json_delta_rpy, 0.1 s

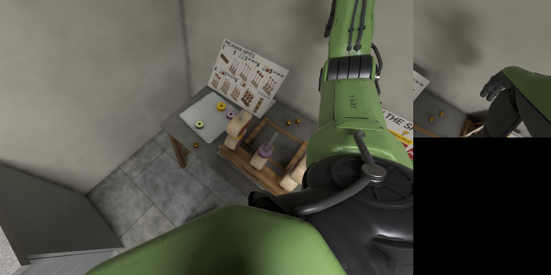R 489 -629 567, -21 4 -98, 33 -94 -11, 70, tips 15 4 125, 21 89 126, 5 90 126, -12 89 121. Base. Camera 112 -27 894, 45 -20 -87, -40 -92 0

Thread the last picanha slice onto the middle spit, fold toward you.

{"arm": {"grip": 0.74}, "base": {"forward": -0.1, "left": 0.0, "turn_left": -3.5}}
